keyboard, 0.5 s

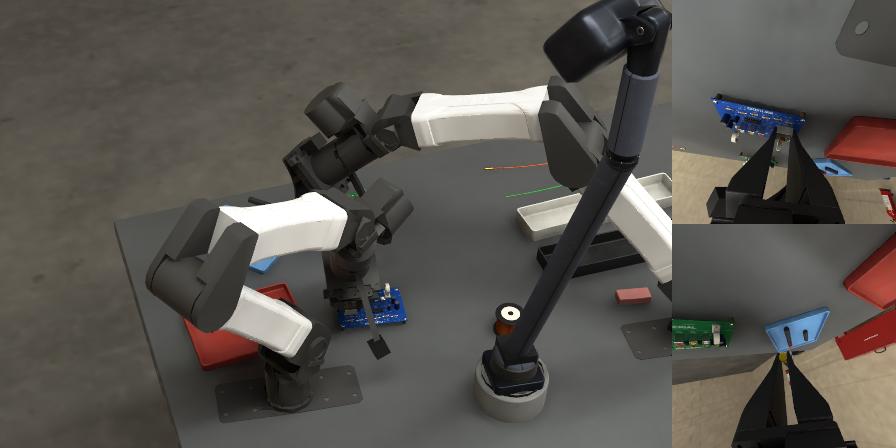R -42 1147 1302, -66 72 22, -44 -14 -89, 9. L 29 1191 1146, -5 86 51, -99 4 -16, 19. Camera 2064, 0 67 74, 100 -1 0

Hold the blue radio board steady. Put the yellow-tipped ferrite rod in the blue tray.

R> a45 f19 s17 k1 e4 j1 x9 L> x10
